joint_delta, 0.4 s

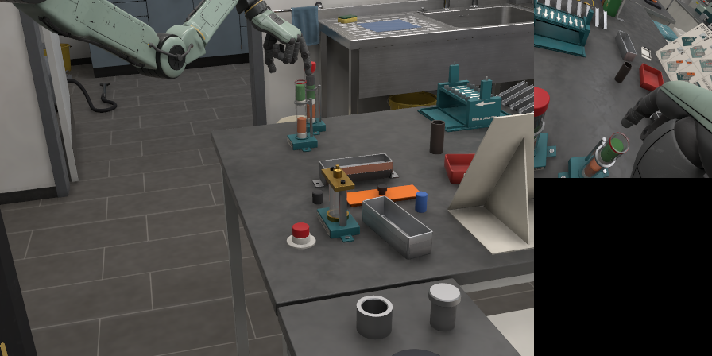R joints -19 50 67 -34 -103 71, 793 136 221, 7 8 -99, 47 -88 -4, 48, tips 20 16 148, 27 119 150, 7 48 77, -14 45 71. Torso joints 745. Base. Camera -282 -1165 647, 55 73 -41, 78 -62 -5

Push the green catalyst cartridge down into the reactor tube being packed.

R503492522512497479503t500500500i501508498m500500500r500500500
